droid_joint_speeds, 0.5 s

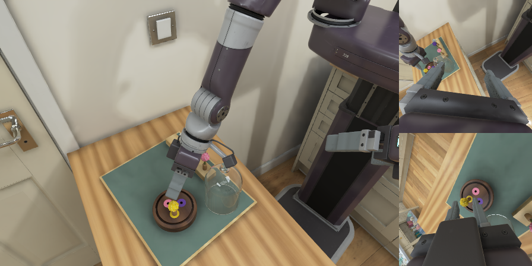R joints 2 50 43 61 -4 -4 57, 600 -204 118, 50 -1 -87, -70 -59 -40, 34. L joints 2 34 10 115 54 53 -7, 374 53 300, -20 -65 -73, -69 62 -37, 94. Torso joints 930. Camera 778 92 651, -46 -53 -71, -75 67 -1

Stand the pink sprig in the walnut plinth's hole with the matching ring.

[0.11, -0.66, 0.39, 0.69, 0.06, -0.40, -0.07, 0.61, 0.00, 0.00, 0.00, -0.01, 0.00, 0.00, 0.01, 0.00, 0.000]
